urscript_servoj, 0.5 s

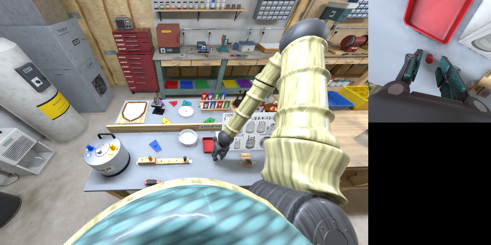R joints 121 39 -4 132 -138 -23 114, 421 -384 57, 0 0 -100, -17 -99 0, 42. Torso joints 814. Base. Head -20 48. Camera 124 -27 860, 63 -23 -74, -34 -94 0
servoj([2.1187, 0.6768, -0.0704, 2.3083, -2.4088, -0.4001, 1.9870])
rq_move(160)
set_torso([0.814])
set_base([0.000, 0.000, 0.0000])
set_head([-0.3483, 0.8385])

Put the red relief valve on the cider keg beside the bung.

servoj([2.0354, 0.7035, -0.0215, 2.2657, -2.4395, -0.4261, 1.9977])
rq_move(219)
set_torso([0.812])
set_base([0.000, 0.000, 0.0003])
set_head([-0.3458, 0.8375])
